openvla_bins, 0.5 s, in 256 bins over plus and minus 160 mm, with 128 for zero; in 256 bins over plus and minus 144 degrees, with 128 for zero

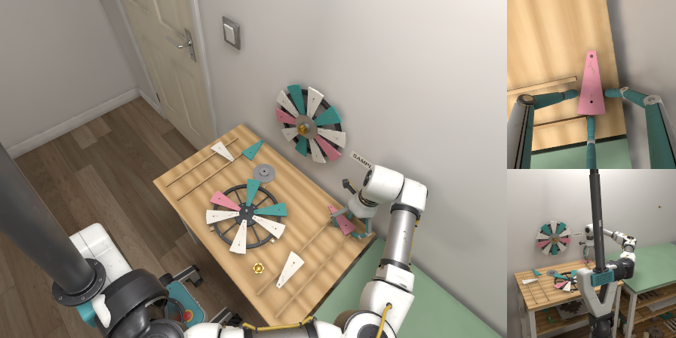R 328 198 901, -1 56 83, 100 0 1, 58, tips 0 -35 199, 31 17 200, -32 17 199. Camera 867, 1 -56 -83

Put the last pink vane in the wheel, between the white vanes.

128 128 128 128 128 128 0 128 156 119 94 108 114 161 109 114
